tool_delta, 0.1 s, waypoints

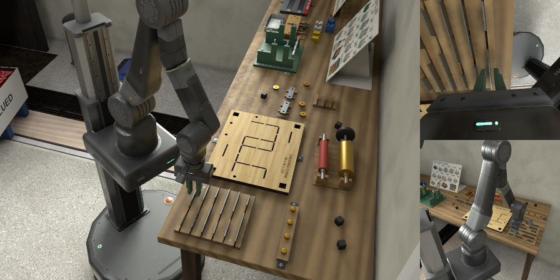R -48 1013 859, -1 100 0, -95 -1 31, 17. Base. Camera 1039, 0 68 73, 100 0 0

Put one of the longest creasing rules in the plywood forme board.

R500499504500500499500 B500500500
